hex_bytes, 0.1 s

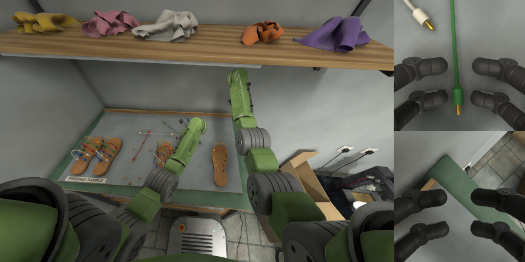R 264 547 625, 32 91 27, 65 0 -76, 21, tips 19 -18 131, 18 19 131, -18 19 130, -18 -19 130. L -88 705 514, -37 85 38, 71 0 70, 22, tips 19 19 131, 18 -19 131, -18 -19 130, -18 20 130. Base. Camera 727, 0 78 62, 100 0 0

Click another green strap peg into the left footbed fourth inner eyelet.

800800800800800800D5980080080080080080080080080080080080081D8017E87FF7877FFD408008008008008008008008008008007F1810800800800
